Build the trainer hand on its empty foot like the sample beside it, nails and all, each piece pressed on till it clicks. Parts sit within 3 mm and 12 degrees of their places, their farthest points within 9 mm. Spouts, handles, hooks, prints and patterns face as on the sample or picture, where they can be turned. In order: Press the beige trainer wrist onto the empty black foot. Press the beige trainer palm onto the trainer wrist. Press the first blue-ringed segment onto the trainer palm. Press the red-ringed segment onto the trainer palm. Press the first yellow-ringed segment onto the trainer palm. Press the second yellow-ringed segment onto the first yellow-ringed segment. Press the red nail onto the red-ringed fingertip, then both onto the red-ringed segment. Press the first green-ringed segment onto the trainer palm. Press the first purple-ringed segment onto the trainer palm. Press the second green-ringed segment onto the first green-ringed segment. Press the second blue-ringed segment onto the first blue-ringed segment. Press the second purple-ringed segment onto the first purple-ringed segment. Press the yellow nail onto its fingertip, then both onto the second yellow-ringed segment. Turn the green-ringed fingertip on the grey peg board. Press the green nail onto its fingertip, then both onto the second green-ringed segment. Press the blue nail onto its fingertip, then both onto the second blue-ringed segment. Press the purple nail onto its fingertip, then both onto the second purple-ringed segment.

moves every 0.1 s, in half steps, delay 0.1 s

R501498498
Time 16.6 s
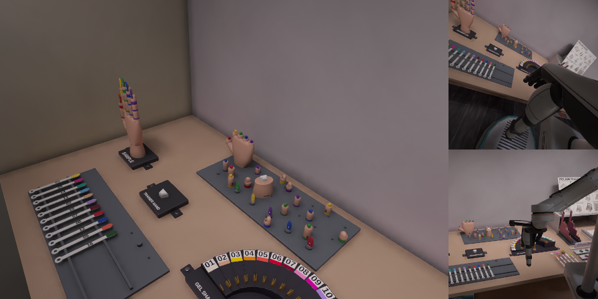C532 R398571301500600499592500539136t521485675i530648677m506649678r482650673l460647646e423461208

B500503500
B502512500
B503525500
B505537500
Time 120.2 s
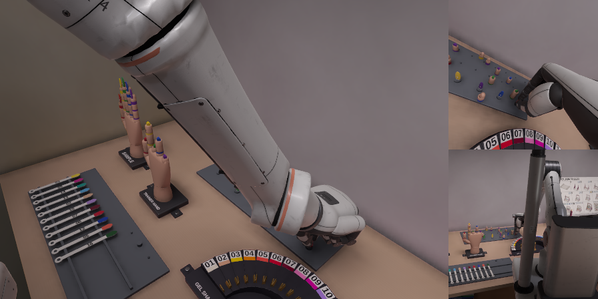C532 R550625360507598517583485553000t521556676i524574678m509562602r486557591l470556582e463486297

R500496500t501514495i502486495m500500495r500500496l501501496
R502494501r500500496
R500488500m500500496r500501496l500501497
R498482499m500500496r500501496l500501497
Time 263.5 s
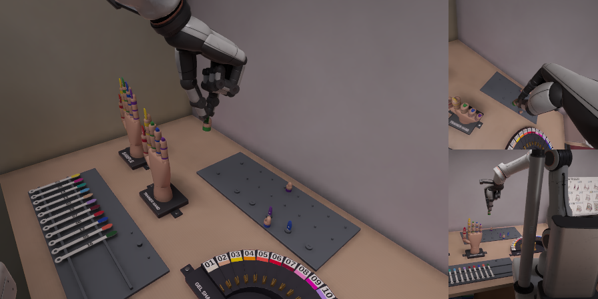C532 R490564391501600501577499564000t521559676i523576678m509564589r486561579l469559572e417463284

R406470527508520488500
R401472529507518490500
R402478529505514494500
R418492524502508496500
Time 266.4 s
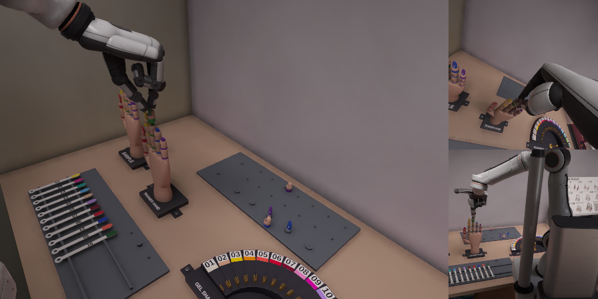C532 R459566401511599506586487549000t521559676i523576678m509564589r486561579l469559572e410462284

R500508496
R502512496
R501514498
R501516498
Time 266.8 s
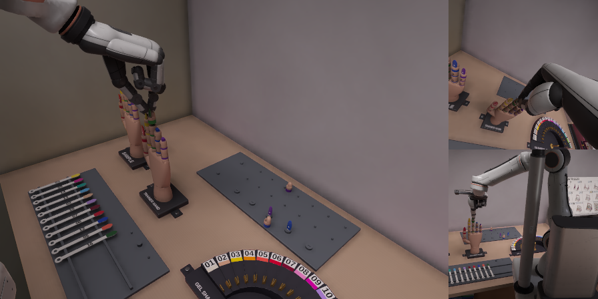C532 R459567401511599507586487549000t521559676i523576678m509564589r486561579l469559572e410462284

hold
R502514496
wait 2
R500518496
R500522496
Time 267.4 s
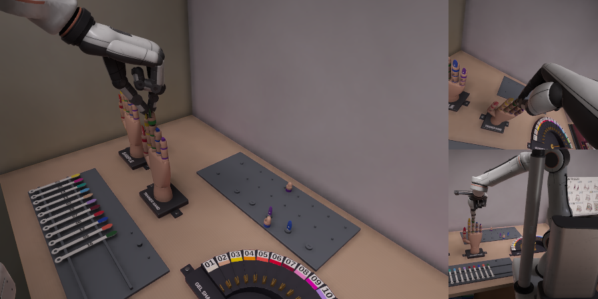C532 R459568401511599507586487549000t521559676i523576678m509564589r486561579l469559572e410462285

R503524495
R503524495
hold
hold
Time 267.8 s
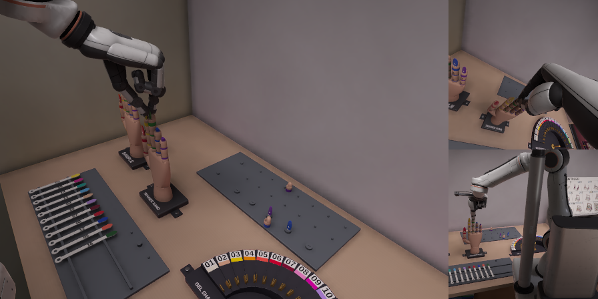C532 R459569401511599507586486549000t521559676i523576678m509564589r486561579l469559572e410462285

R502518496
hold
hold
R502512496
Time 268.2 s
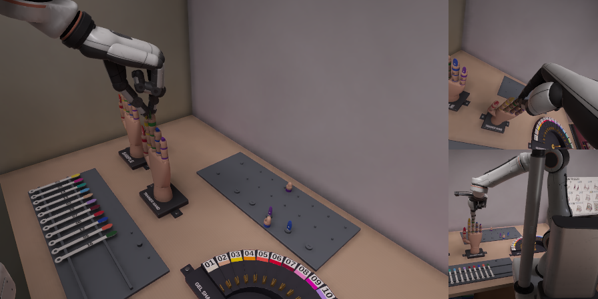C532 R459569401511599507586486549000t520559676i523576678m509564589r486561579l469559572e410462285

R502506496
R502502496
R502498496
R500496496
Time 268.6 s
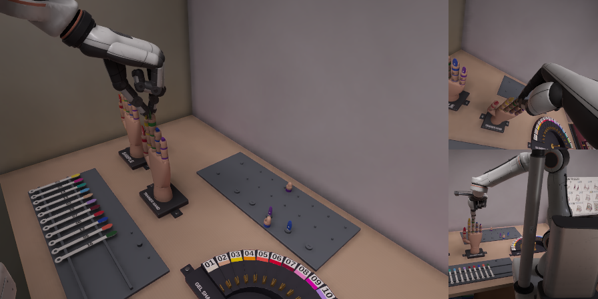C532 R459568401511599507586487549000t521559676i523576678m509564589r486561579l469559572e410462285

hold
R501496498
hold
hold
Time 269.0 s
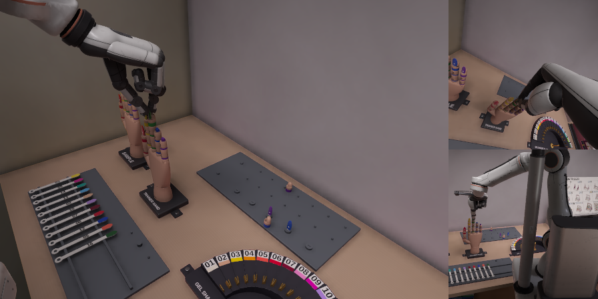C532 R459568401511599506586487549000t521559676i523576678m509564589r486561579l469559572e410462285

hold
hold
hold
R499496497
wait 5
Rt501507498i501493498
Rt500501500i500499500
Rt500499500i500501500
Rt500499500i500501500
Rt500498499i500502499
Rt500498499i499503499
Rt501494500i499506499m500499506r500498505l501498503
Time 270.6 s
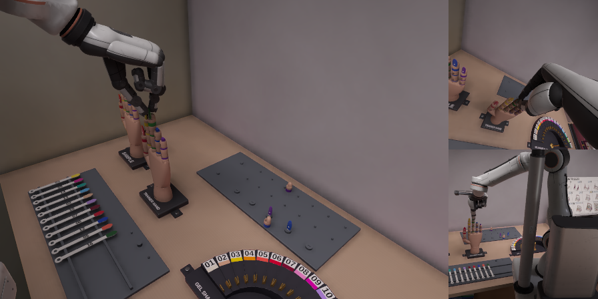C532 R459568401511599506586487549000t520556676i523578678m509564589r486561579l469559572e410462285

Ri499505500l500498504
Ri500503501m500498511r500497510l501497508
Rm499500506l500499505
R501498498t500499500i500499500m499501506r500500505
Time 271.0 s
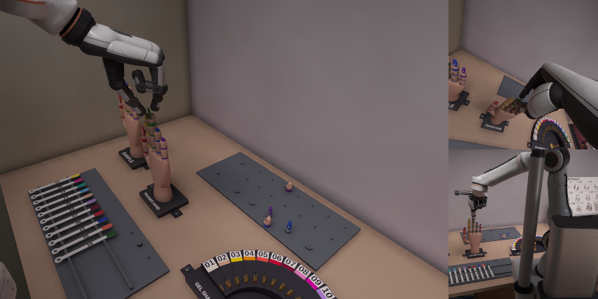C532 R459568401511599506586487549001t521551676i522584678m509562596r486558585l469557577e410462285

Rm500500503r500500503l501500502
Rm500500503r500500503l501500502
Rm500500503l501500502
Rm500500503r500500502l500500502
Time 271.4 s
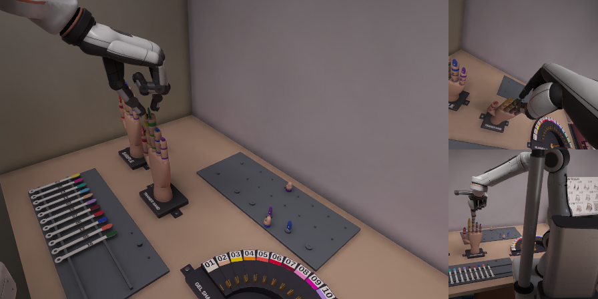C532 R459568401511599506586487549001t521550676i523583678m509562602r486558592l469556582e410462285

R499490497t500499500i500501500
R499472497l500499502
R504462495m500500501l501499501
R515464492
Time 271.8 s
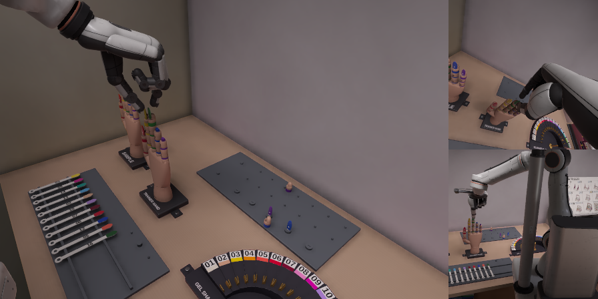C532 R459564401511599507586487549002t521549676i523584678m509562605r486558594l469556584e410462283

R531476486
R549490481
R568506472500502500500
R584520467
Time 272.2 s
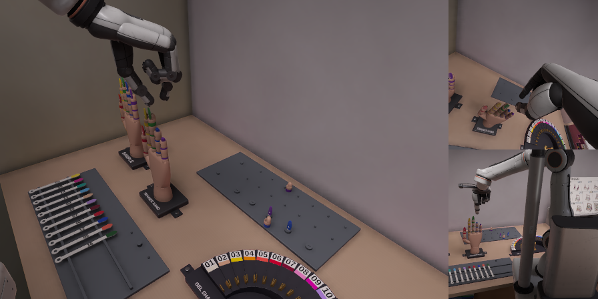C532 R467560398511599506586487549002t521549676i523584678m509562606r486558594l470555584e410462280

R592532464
R595538463501502498500
R593544462502504496500
R593548462502504496500
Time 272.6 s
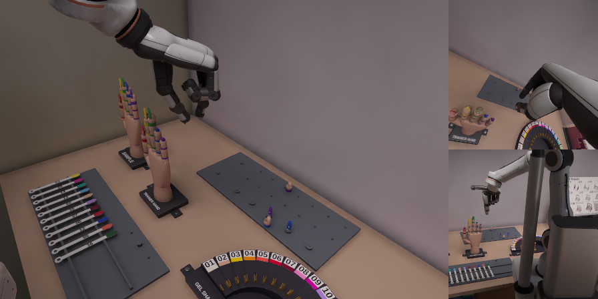C532 R487568391511599506587488548002t521549676i523584678m509562606r486558594l470555584e413462282

R593550462502504496500
R590552463502504496500
R587556466502504496500
R584558467502504496500
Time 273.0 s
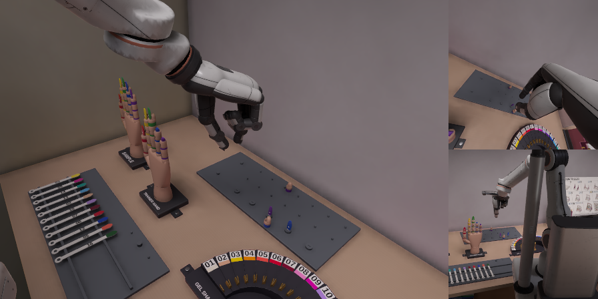C532 R508580383511599506588487546002t521549676i523584678m509562606r486558594l470555584e421464288

R582560466502504496500
R580562467502504496500
R576568469
R573572472501504498500
